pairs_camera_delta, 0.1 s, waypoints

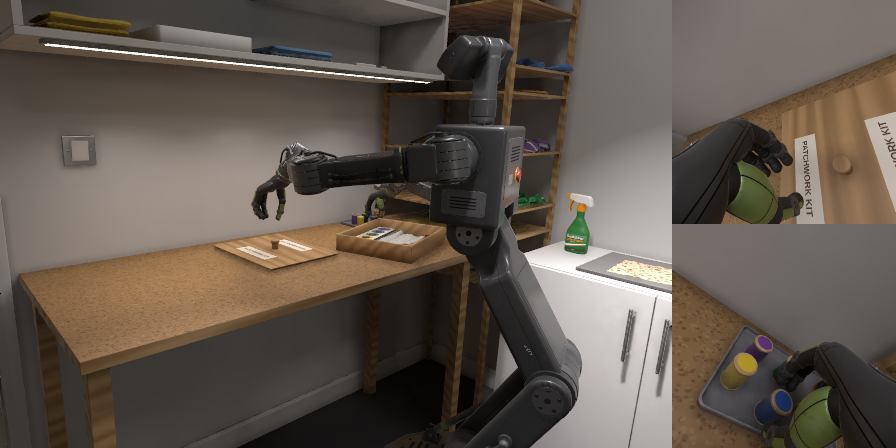R 158 -30 2019, -13 93 36, -57 -36 74, 43, tips 15 18 124, 24 76 126, 6 76 125, -10 40 66, -22 39 60. L -204 -28 1543, -3 97 22, 91 12 -40, 31, tips 15 -24 124, 21 -70 125, 4 -70 126, -13 -70 122, -27 -72 109. Base. Camera 453, 3 -98 -22

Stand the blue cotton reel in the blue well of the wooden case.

R: position x=+0 y=+0 z=+0 grip=-11 thumb thumb_x=+0 thumb_y=+5 thumb_z=+0 index index_x=+0 index_y=-7 index_z=+0 middle middle_x=+0 middle_y=-5 middle_z=+0 ring ring_x=+0 ring_y=+0 ring_z=+0 little little_x=+0 little_y=+0 little_z=+0 | L: position x=+0 y=+0 z=+0 rotation rx=-0.2 ry=-0.2 rz=+0.2 thumb thumb_x=+0 thumb_y=+0 thumb_z=+0 index index_x=+0 index_y=+0 index_z=+0 middle middle_x=+0 middle_y=+0 middle_z=+0 ring ring_x=+0 ring_y=+0 ring_z=+0 little little_x=+0 little_y=+0 little_z=+0 | base forward=+0 left=+0 turn_left=+0.0
